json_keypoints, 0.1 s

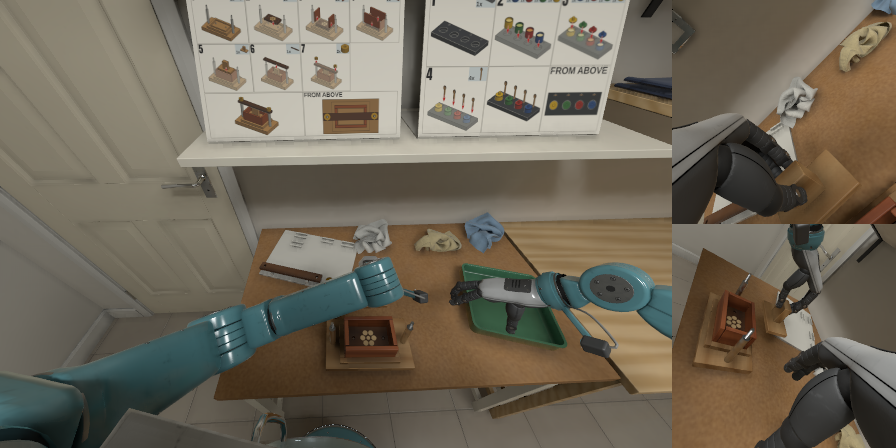R 413 -266 192, 0 0 -100, 42 91 0, 96, tips 15 -12 123, 21 106 124, 4 106 125. L 451 -12 163, 0 0 -100, -98 -18 0, 17, tips 16 -31 125, 21 -64 127, 3 -62 126. Base. Head 11 43. Camera 125 15 686, 72 13 -68, 18 -98 0
{"right": {"points": [413.1, -265.8, 311.9, 388.3, -318.1, 191.9, 437.3, -213.0, 191.9], "thumb": [15.0, -12.0, 123.1], "index": [21.2, 105.6, 124.3], "middle": [4.1, 106.3, 125.3]}, "left": {"points": [450.0, -12.4, 283.4, 432.4, -15.8, 163.3, 468.6, -9.0, 163.5], "thumb": [16.3, -31.3, 125.5], "index": [20.9, -63.9, 126.8], "middle": [3.3, -62.5, 125.6]}, "base": [0.0, 0.0, 0.000], "head": [0.184, 0.753]}

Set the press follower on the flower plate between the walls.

{"left": {"points": [412.3, -21.3, 283.6, 401.0, -23.7, 163.6, 422.8, -19.4, 163.5], "thumb": [15.5, -45.1, 121.8], "index": [21.1, -58.0, 125.3], "middle": [4.0, -54.7, 122.6]}}
